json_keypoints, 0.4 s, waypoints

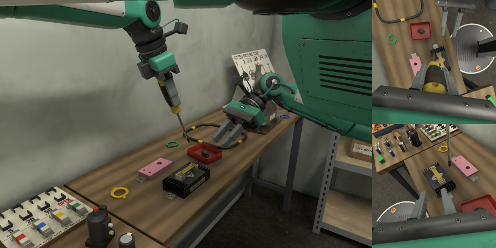R 397 36 109, 2 79 -61, 100 -3 0, 30. L 447 161 235, -1 -36 -93, -99 12 -4, 31. Camera -116 491 414, 78 -51 -35, -55 -83 0
{"right": {"points": [395.2, -58.7, 182.3, 372.6, 37.0, 109.2, 422.3, 35.7, 109.0]}, "left": {"points": [448.2, 204.4, 347.4, 421.7, 164.3, 234.5, 472.6, 158.3, 236.3]}}

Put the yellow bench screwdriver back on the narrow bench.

{"right": {"points": [438.9, -32.9, 209.1, 416.3, 76.6, 158.9, 465.9, 76.7, 161.4]}, "left": {"points": [463.3, 267.3, 328.3, 457.7, 196.5, 231.1, 477.7, 197.2, 231.5]}}
